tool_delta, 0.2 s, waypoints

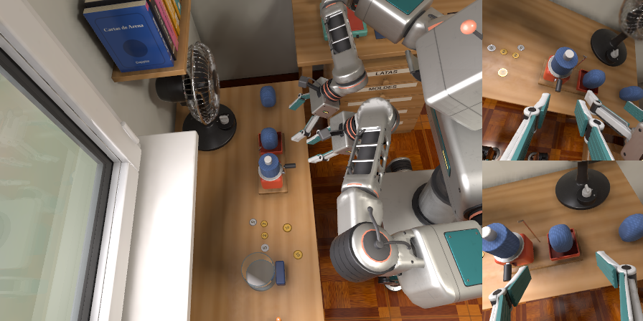R -3 1111 698, -60 80 0, 0 0 100, 108. L 46 1043 556, -54 82 17, -1 -20 98, 44. Camera 1274, -14 88 45, 99 16 0

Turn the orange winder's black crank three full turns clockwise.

done
